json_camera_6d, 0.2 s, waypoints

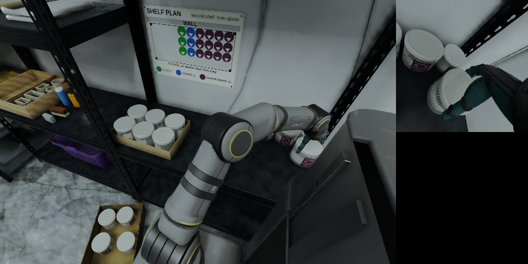R 420 57 697, -1 72 69, 90 -29 32, 81, tips 13 -10 103, 18 92 102, 3 89 105. Base. Head -69 45. Camera 1181, 0 -71 -71
{"arm": {"position": [0.420, 0.057, 0.697], "rotation": [-0.426, -0.631, 0.648, 0.905, -0.286, 0.316], "gripper": 0.081, "thumb": [0.013, -0.010, 0.103], "index": [0.018, 0.092, 0.102], "middle": [0.003, 0.089, 0.105]}, "base": [0.000, 0.000, 0.000], "head": [-1.212, 0.785]}

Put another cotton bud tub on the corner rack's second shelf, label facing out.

{"arm": {"position": [0.458, 0.066, 0.720], "rotation": [-0.439, -0.635, 0.636, 0.898, -0.314, 0.307], "gripper": 0.074, "thumb": [0.011, 0.000, 0.105], "index": [0.017, 0.083, 0.105], "middle": [0.004, 0.078, 0.106]}, "base": [0.000, 0.000, 0.000], "head": [-1.210, 0.786]}
